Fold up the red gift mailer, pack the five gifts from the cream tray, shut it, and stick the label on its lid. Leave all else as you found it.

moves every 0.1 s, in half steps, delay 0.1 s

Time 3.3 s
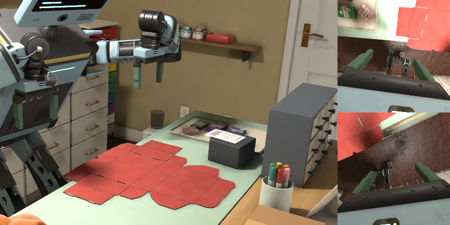C518 R417617573500600500442500418110e354596545 L493605653500600500442500418110e510584720

hold
B502498501
B507492503
B514485506
B520478508
B525472510
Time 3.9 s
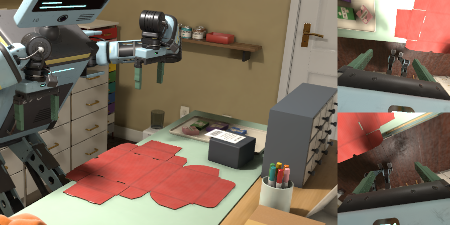C518 R419617568500600500443500418110e356596541 L494604649500600499443500418110e510584717

B529469512
B530467513
B530468513
B528470512
B523475510
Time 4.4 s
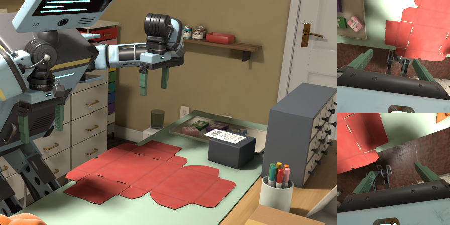C518 R428617547500600500447500415110e365596518 L499605632500600500447500415110e512584701

B518481507
B511488505
B504495502
hold
hold
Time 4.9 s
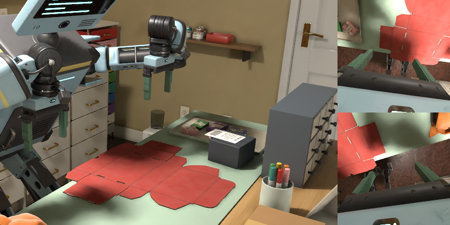C518 R432617538499600500449500414110e371596506 L502605624500600500449500414110e513584692

hold
hold
hold
hold
E502501
E519505
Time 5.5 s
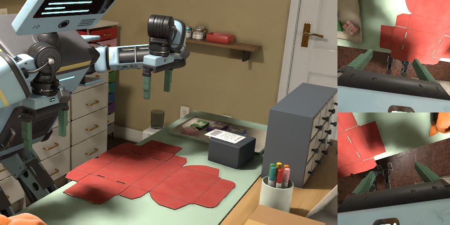C518 R432617539500600500449500414110e371596506 L502605625500600500449500414110e513584692

E547511
E576518
E591522
E584521
E557514
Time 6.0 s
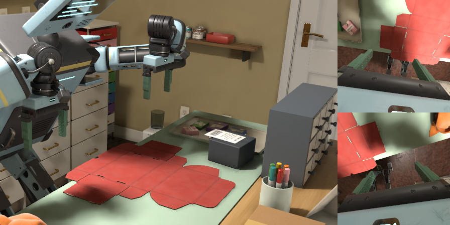C518 R432617539500600500449500414110e371596506 L502605624500600500449500414110e513584692

hold
hold
hold
hold
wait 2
R513534522500498500460e506498501 L483546518500498500460e503496536
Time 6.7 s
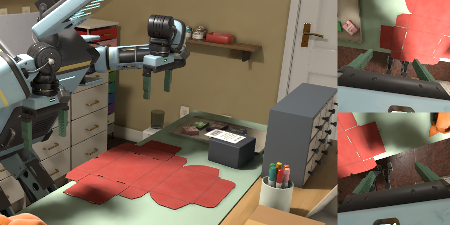C518 R432617539500600500449500414110e371596506 L502605624500600500449500414110e513584692

R527570541500496500460e513492502 L468592535500496500460e496492570
R531582553500496500460e523504501 L463612546500496500460e498504572
R531580551500496498460 L463612546500496502460
R528576545500496498460 L461608541500496502460
R524566540500496500460 L465598538500496502460e499548535
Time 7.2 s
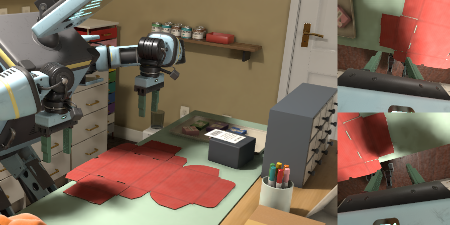C518 R438633549500600500451500413060e376597507 L494626633501600500451500413058e513586705

R519550533500496500460 L471576530500496500460e498532529
R513532522500498498469 L482550522500496500470
R506516511 L490526510
hold
hold
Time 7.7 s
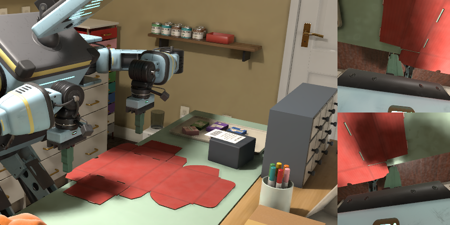C518 R442645556500600500453500412000e383603508 L488644640500600500454500411000e512595712

hold
hold
R500530502 L501530496
R503558504 L500558492
R503552504 L499552494
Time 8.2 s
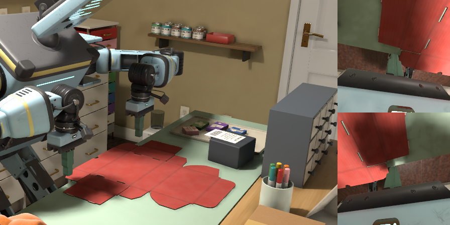C518 R442649557500600500453500412000e383605508 L488649639500600500454500411000e512596712

R501528504 L499528496
R504510509 L496510493
R507506515 L493506487
R510506520 L490506482498502502500
R510506518 L490506480
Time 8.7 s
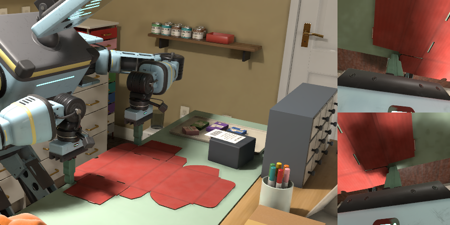C518 R443654558500600499453499412000e384608509 L487653637501600501454501411000e513600709

R507506513 L493506485
hold
hold
R504494511 L496494491
R504482511 L496482489
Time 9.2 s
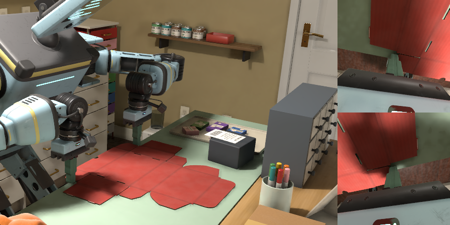C518 R443654559500600498453498412000e386608510 L486653636501600501453501412000e513600707

R507472513e510480500 L493470487
R508468517 L491466484e501478485
R510466520505500497500 L488468480
R513468524509498496500 L487470476493500504500
R513476526511498496500 L487476474491500506500
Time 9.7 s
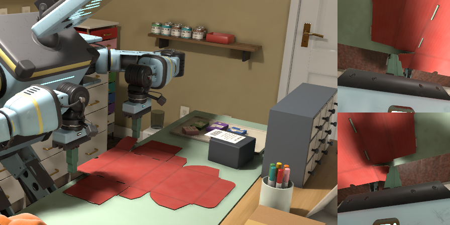C518 R444646561500600499453499412000e389604510 L485645634501600501453501412000e513596705

R513482524511500496500 L487482478489500506500
R503490504511500496500 L498488498489500506500
R490498480511500496500 L510498520489500506500
R481518467509500494500 L517518531489500506500
R481538469509500494500 L517538531491500504500
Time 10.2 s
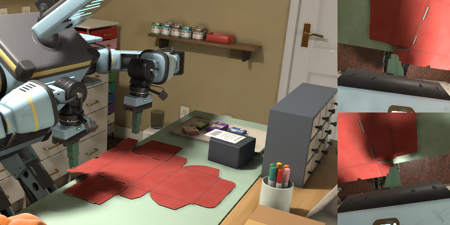C518 R445643561504600508453509412000e386603509 L486642634496600492454491412000e513595709

R490546482509500496500 L510546518491500504500
R499540496507500496500 L500540502493500506500
R506522511504500497500 L494522489496500503500
R510502520504500497500 L490502480496500501500
R513488524511500494500 L489486476489500504500
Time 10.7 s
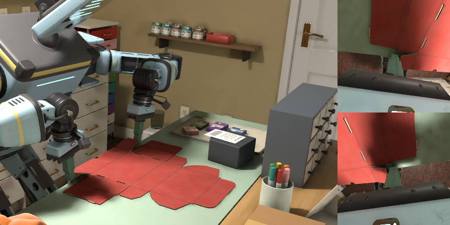C518 R444652559507599514454516413000e377608508 L486651636493599486454484413000e511602718

R513480524520500490500 L489480476480500510500e497496513
R519480533526500487500 L483480469473500516500
R523486540527500484500 L477486460473500516500
R525488544522500487500e505506503 L476488454480500512500
R524486546513500493500e526500505 L474484452487500507500
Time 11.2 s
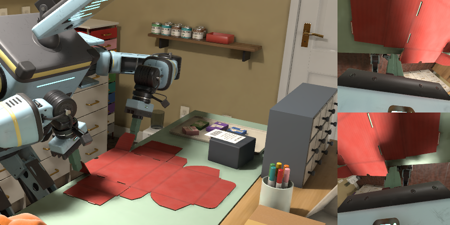C518 R448647567517593532456536418000e375610507 L482646628483593468457464418000e510602720

R526486548505500497500 L474486452
R526494548 L474494454
R523506544 L477506456
R521514541 L479514459
R519524533 L483524467
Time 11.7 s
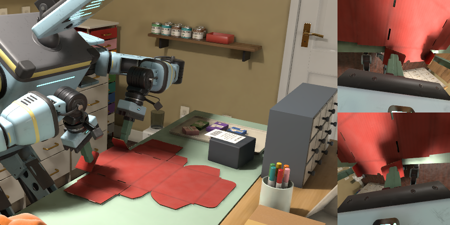C518 R454646579519592536457540419000e386611510 L476645616481592465457460419000e513603708

R516530527 L485528475
R510528518 L488528482
R504520509 L494522489498500500500
R501512504
R500502502 L500502500500500500500
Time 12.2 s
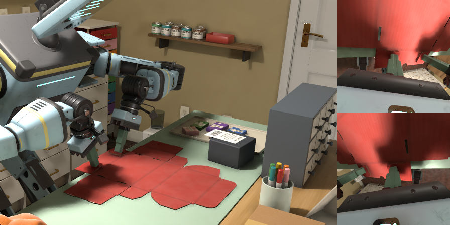C518 R457651584519591535457540419000e392615513 L473651611481591464457459419000e513607701

R498466498495500505500 L503466504507500496500
R496428491487500509500 L508428509515500493500e507440476
R500416469482500510500e531434500 L526416517518500490500
R506432448482500510500e516438499 L548432525518500490500
R515460423482500510500 L573462530518500490500
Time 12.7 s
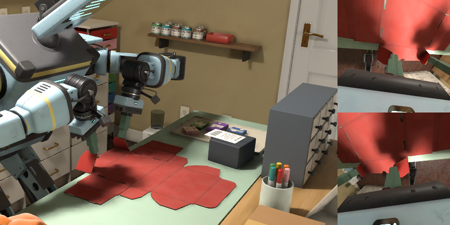C518 R457638580514596526455530416000e397607513 L477637613487596474455470416000e514598697

R519486404484500509500 L591488537517500492500
R510506398486500509500 L589508547515500493500
R496516399485500507500 L581518559515500493500
R484526399485500507500 L573526569514500491500
R476530401485500507500 L568528574514500491500
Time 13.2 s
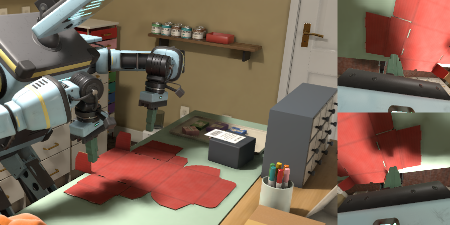C518 R459637555506599512454514412000e392601511 L499636626493599488454486412000e513594706

R475530405485500507500 L566530574515500493500e489500557
R476526411487500507500 L561528569513500493500
R482522430489500504500 L548522554509500494500
R486516450493500504500 L532516538507500496500
R492508473 L518508519
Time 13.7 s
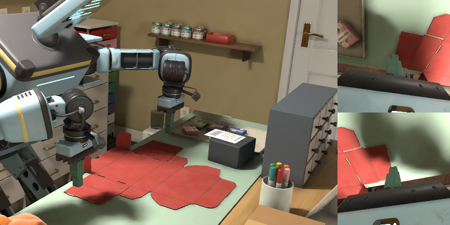C518 R453644532501600501454501411000e381602508 L514643644499600499453498412000e510595720

R498502492498502500500 L506502507502500498500
hold
L500500500
hold
R500500500
R502516502 L500516498
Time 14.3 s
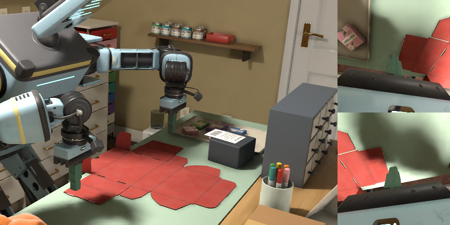C518 R452645530500600500453500412000e380603507 L516644645500600500453500412000e510595721

R505546505e502512502 L501546496
R506556507 L501556496500502500500
R503538504 L502538498
R501518506 L499516494
R504506511 L494506489
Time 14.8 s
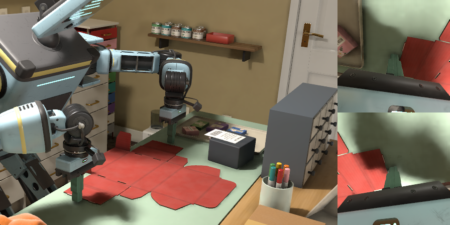C518 R453653531500600500453500412000e380605508 L516652644500600500453500412000e510599721

R509502516 L491504486
R511500516 L491504484
R507500513 L491504486
hold
hold
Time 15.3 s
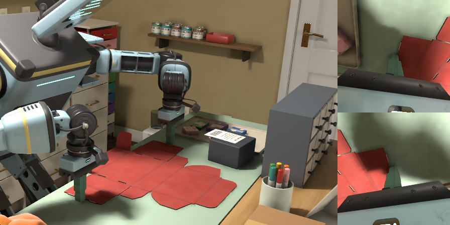C518 R455654534500600499452499412000e383606508 L515653642501600501453501412000e511600718

L493504487
hold
R506496507 L494498489
R506486509 L494488489
R507474513 L494476489
R508466519 L493468487
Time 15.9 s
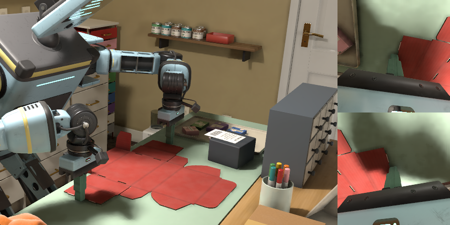C518 R455653534499600499452498412000e383606508 L515652642501600502453502412000e511599718

R511466522 L490466482
R513470524 L487466478e505480483
R517476531e521488504 L484474471
R520484539 L478482462
R526494548 L474494452
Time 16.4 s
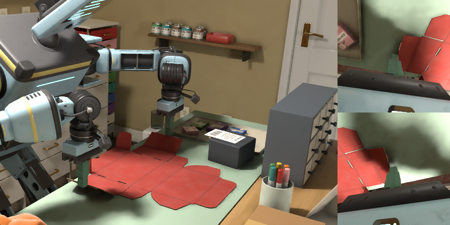C518 R456644537499600498452498412000e387602509 L513644639501600502453502412000e512595715

R529510553 L470510445
R518510527 L485510468
R493498485 L504498511
R475488456 L521488543
R469482449 L527482554
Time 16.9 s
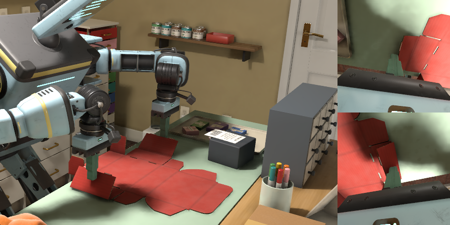C518 R461644545500600500453500412000e392602510 L509643632500600501453501412000e513595709

R497484454 L539484529
R544490465 L556490483
R579498476e563490520 L564498444e510492441
R589504486e575490528 L559506429e511494424
R582512502e571496530 L541514428e507500425
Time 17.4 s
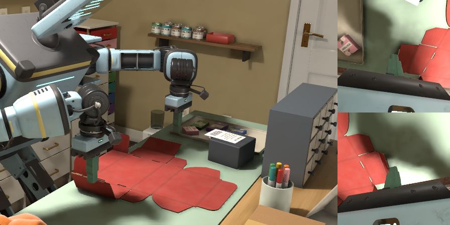C518 R463640533500600500453501412000e393600511 L520639636500600500453500412000e513594710

R568522523 L516524429
R546522525 L501522445
R521514514 L499512474
L499502494
hold
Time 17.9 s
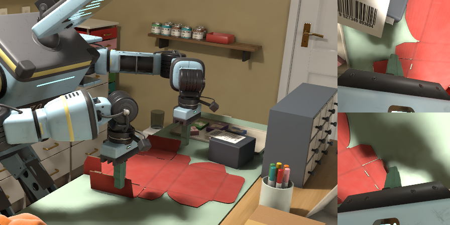C518 R480644536500600500453500412000e406601517 L527644619500600500452500412000e514595694

hold
R542500497500486500500 L503502514500486500500
R581504498500474500500 L503508526500474500500
R574530503498478500500 L504532522500478500500
R542554506498488500500 L502554508500488500500
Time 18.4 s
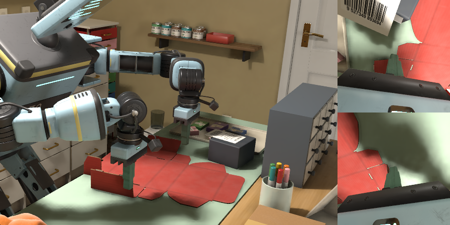C518 R486645535500600501459501409000e414600522 L527644621500600500459500409000e514596697

R516550501 L498548498
R504528501 L497526496
R504512509 L496510493500500500500
R505504515 L496504489
R508500517 L492504481
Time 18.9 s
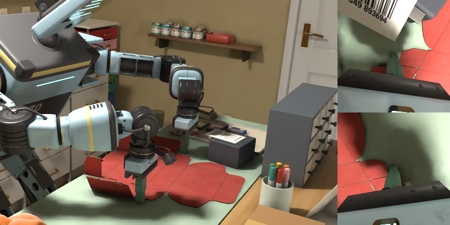C518 R494654537500600500466500406000e418605526 L527653623500600500467500406000e514600698

R505500515 L492504479
L493504485
R507500513
hold
hold
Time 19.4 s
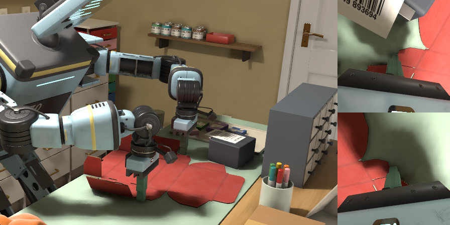C518 R495654539499600498466498406000e419605527 L526653621501600502467502406000e514600695

R506490511 L496494489e500492500
R506478511 L496482489e501486496
R507470515e502480500 L495470487e499484494
R506468519 L493466485
R507466523505498497500 L492466481495500503500
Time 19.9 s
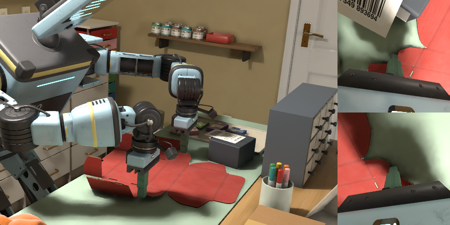C518 R495651539499600498466498406000e420602527 L526650620501600502467502406000e514598695

R509472525507498496500 L489470476493500504500
R510476529509498496500 L488474472491502504500
R509482525511498496500 L491480475489502504500
R500490502512500498500 L498488498489502504500
R491498477512500498500 L506498521491502504500
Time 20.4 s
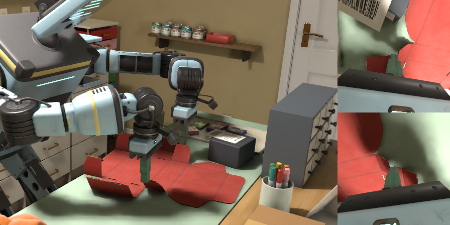C518 R497642544502600503466504406000e421599528 L525642616498600496467496406000e514595693

R487516464509500496500 L513516534490500502500
R487536466509500496500 L511536534490500502500
R494548481509500496500 L506548521491500504500
R500542498507500496500 L502542502491500504500
R505524513 L495522487e500506498
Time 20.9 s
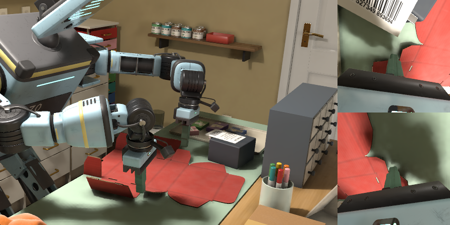C518 R494648537505599513466514407000e416604524 L527648622496599488467487407000e513600704

R508502521504500499500 L491500477496500501500
R509486525511500496500 L490484473489500504500
R510480527521500492500 L490480473479500508500
R513482536529498490500 L487482466471500510500
R515488546531498490500 L483486457469500510500
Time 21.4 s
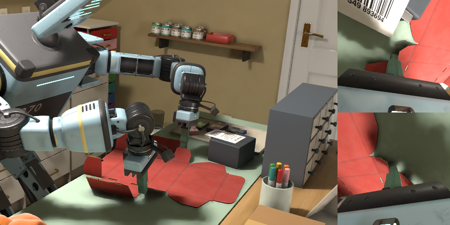C518 R496648541509597522467523409000e415606524 L525648618492597478468477408000e513601704

R518490547523500493500e503508504 L484490452477500509500
R518484549513500495500 L482484451487500505500
R519486551 L481486449
R518494549 L482494451498500500500e502496459
R517504545 L482506453e500498461
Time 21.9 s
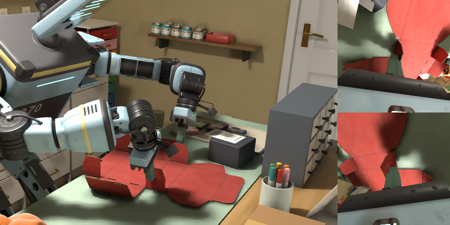C518 R500645554514592538469540414000e418608526 L521644605487592462469460414000e513604701

R515514542 L485516458e500502459
R512526538 L487522464
R510530531 L490528469
R508528519 L492528481
R504522509 L496524491
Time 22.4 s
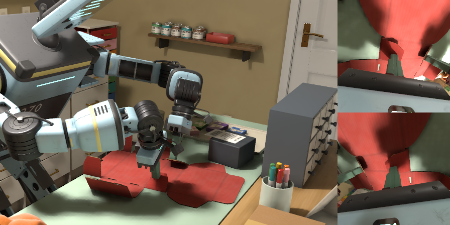C518 R504649565513592538469540414000e422610530 L517648595486591462469460414000e513605691

R501514504
R500498500 L500500498
R499454496493500504500 L501460504510500498500
R491410494481500508530 L500416512517500494520
R459412510471500510500e503432493 L478406533523500491500e503432493
